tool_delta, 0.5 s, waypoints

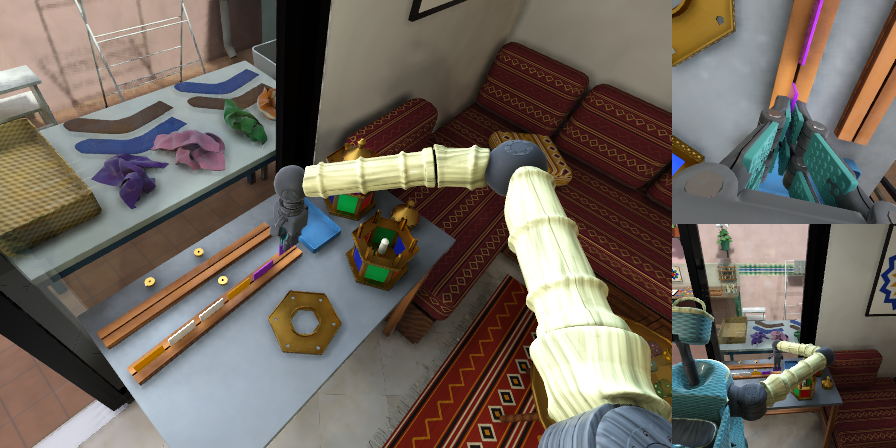R -22 851 618, 0 100 0, -72 0 69, 2. Base. Camera 948, 10 77 63, 99 -13 0

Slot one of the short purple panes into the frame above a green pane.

R433391388501499564498 B500500500
